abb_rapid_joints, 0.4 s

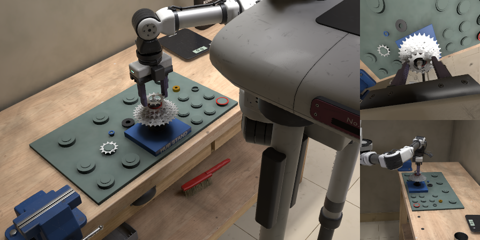R joints 65 103 -78 124 108 -92 71, 624 -1 151, 0 1 -100, -17 -99 -1, 59. Torso joints 661. Base. Camera -149 628 840, 57 -54 -62, -71 -70 -6
MoveAbsJ [64.7,103.2,-78.3,124.0,107.7,-91.8,70.9], vmax, fine, tool0;
g_MoveTo 58.8;
Set_torso [661.2];
Set_base [0.0,0.0,0.0];

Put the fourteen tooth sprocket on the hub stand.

MoveAbsJ [64.6,103.1,-78.5,124.1,107.5,-91.7,71.0], vmax, fine, tool0;
g_MoveTo 39.6;
